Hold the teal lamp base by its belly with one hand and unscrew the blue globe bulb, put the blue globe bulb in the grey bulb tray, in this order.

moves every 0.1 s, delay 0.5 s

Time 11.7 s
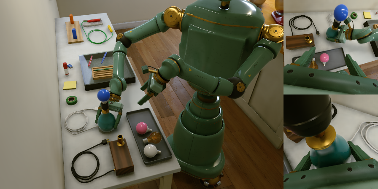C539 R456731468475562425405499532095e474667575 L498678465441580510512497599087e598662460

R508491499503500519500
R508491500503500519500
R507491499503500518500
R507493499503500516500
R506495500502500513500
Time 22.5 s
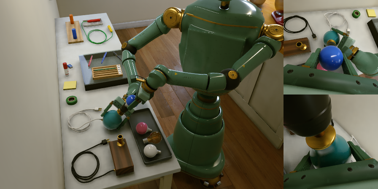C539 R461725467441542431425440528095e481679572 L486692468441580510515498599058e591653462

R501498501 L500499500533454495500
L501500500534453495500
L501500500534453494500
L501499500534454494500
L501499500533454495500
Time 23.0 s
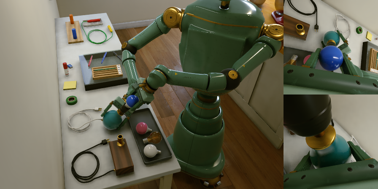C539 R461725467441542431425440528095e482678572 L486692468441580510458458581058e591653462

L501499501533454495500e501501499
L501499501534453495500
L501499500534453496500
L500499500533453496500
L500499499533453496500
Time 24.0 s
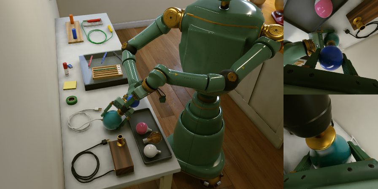C539 R461725467440541431426439528095e482679572 L486691469442580511461485409058e591656464

L501500498532453494500
L501500498532453494500
L501500499532453493500
L502500500533453493500
L502501500533454493500
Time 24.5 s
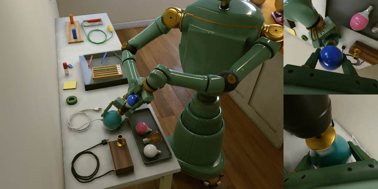C539 R461725467441542431425440528095e481679572 L486691469440579512541543420058e591658465

L502501501533454494500
L501500501534454494500e498501504
L501500501534454494500
L501499501532457494500
L501500501521471496500
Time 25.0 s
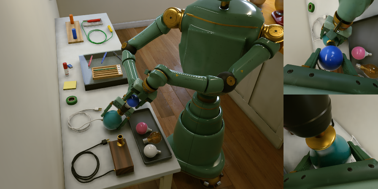C539 R461725467441542431425440528095e481679573 L486691468440579510580559510058e590661467

L501500501509487499514
L501500501502496500500
L500499500501498500500
L500498501
hold
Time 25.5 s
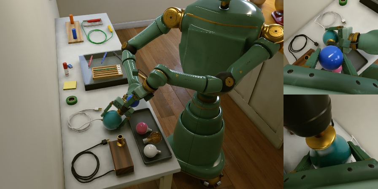C539 R461725467441542431425440528095e481679572 L486691468441580510547523585058e590662470

hold
hold
hold
hold
L501499500486519503500
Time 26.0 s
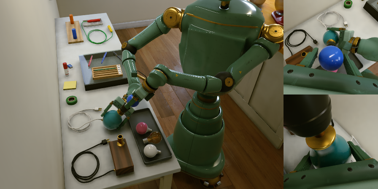C539 R461725467441542431425440528095e481679573 L486691468441580510543521588072e590662470

L501499500473537505500
L501499500467545505500
L501499501466546505500
L501499501466547505500
L501499501466547505500
L501499500466546505500
L501499500466546506500
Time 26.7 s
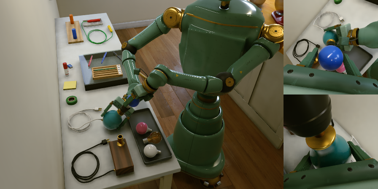C539 R461725467441542431425440528095e481678573 L486691468441580510571547552072e590661468

L501499500467546505500
L501499501467546505500
L500499501466547505500
L500499501466547505500e501493495
L501499500466546505500
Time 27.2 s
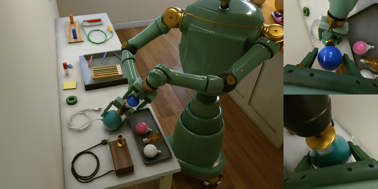C539 R461725467441542431425440528095e481678573 L486691468440580510568556452072e591659466

L501499500466546505500
L501499500467546506500
L501499501467546506500
L501499500466546505500
L501498501466546505500
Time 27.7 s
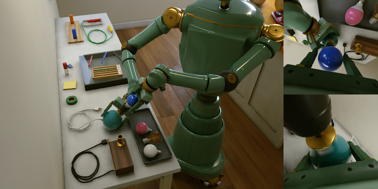C539 R461725467441542431425440528095e481679573 L486691468441580510496509401072e591656464

L501499501466546505500
L501499500466546506500
L501499500466546506500
L501499501466546505500
L500499501466546505500
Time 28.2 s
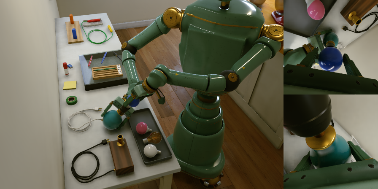C539 R461725467441542431425440528095e481679573 L486691468441580510432458440072e591655463

L500499501466546505500
L501499500466546506500
L501499500466546506500
L501499500466546505500
L501499501469543504500
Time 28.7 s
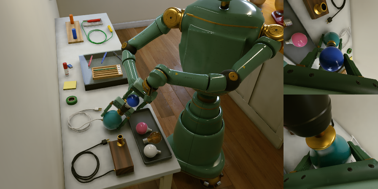C539 R461725467441542431425440528095e481679573 L486691468441580510432444548072e591654462

L501499501480529503500
L501499500491513502480
L501499500497504501500
hold
L501499501499501500500
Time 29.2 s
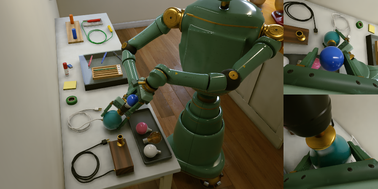C539 R461725467441542431425440528095e481679573 L486691468441580510502490599072e591653462

hold
L501499501500500500492
hold
hold
hold
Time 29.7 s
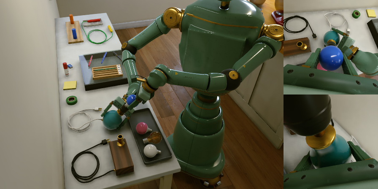C539 R461725467441541431425440528095e481679573 L486691468441580510515499599058e591653461

R501498501500501500500
L501499500502497500500e500497499
L501499500514481498500e500497499
L501499500526464496500
L501499501532455495500
L501499500533454495500
L501499500533454495500
L501499500534453495500
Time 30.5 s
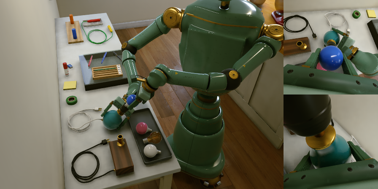C539 R461725467440542431425440528095e482679572 L486691468441580510505491599058e591652461

L501499500534453495500
L501499501534454495500
L501498501533454495500e500500499
L501498501533454495500
L501498500534454496500
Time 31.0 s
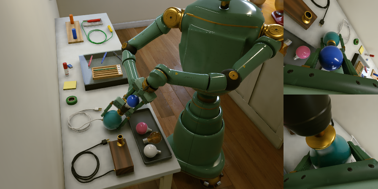C539 R461725467440542432426440528095e482679572 L486691468441580510433444550058e591653462

L501498500534453496500
R501498500499500498500 L501498499533453496500
L500498499532453496500
L501499499532452496500
L501499499533452496500
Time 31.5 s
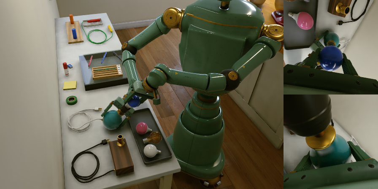C539 R461725467440541432426439528095e482679572 L487691468442581511426453451058e591654462

L501499498533453495500
L501499498532453495500
L502499498532453494500e501502501
L502500498532453494500
L502500498533453494500
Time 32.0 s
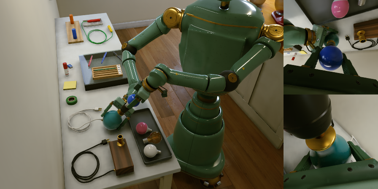C539 R461725467440541431425440528095e482679572 L487690469441580511493509401058e591657464

L502500499533453493500
L502500500533453493500
L502500500533453493500
L503499500533454494500e498502502
L503499500534454494500
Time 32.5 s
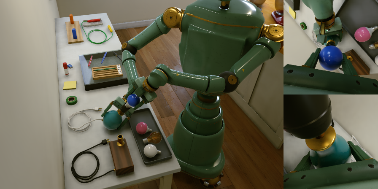C539 R462725467441542431425441528095e482679572 L487690468440579511565557450058e591659465

L502499500534454494500
R500498501 L502499501532457494500
L501499501520473497500
L501499501507490499500
L501499501501498500500
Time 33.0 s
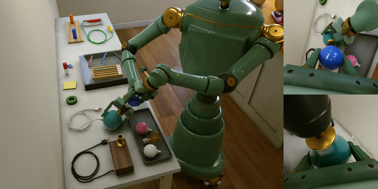C539 R461725467440542431425440528095e482679572 L487690468440579510572548550058e591661467

hold
L501499501
hold
hold
hold
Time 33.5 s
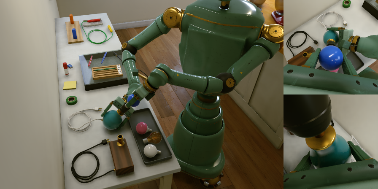C539 R461725467440542431425440529095e482679572 L487690468441580510546523586058e590662469

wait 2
L504494500
L508490500
L511486500e501511508
L513485500498503500500e499516516
R500499501500500497500 L512489507487514501500e504511504
R498499501499500493500 L510495515474527503500
R496499501498500489500 L507504522468534503500
R495500502497500486500e491487504 L504511526467535502500
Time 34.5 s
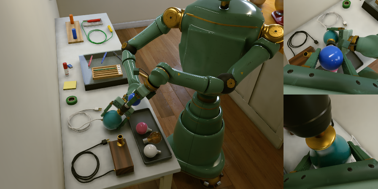C539 R461725467441542431425441529095e482679573 L489687468440580510546524586058e592664469

R495502502496500484500e490486504 L502516526467535501500
R494503502496500482500 L502519523467535500500
R495504502496500481500 L502523518468536499500
R495503502496500481500 L502526515469536499500
R496505502497500482500 L502529511470536498500
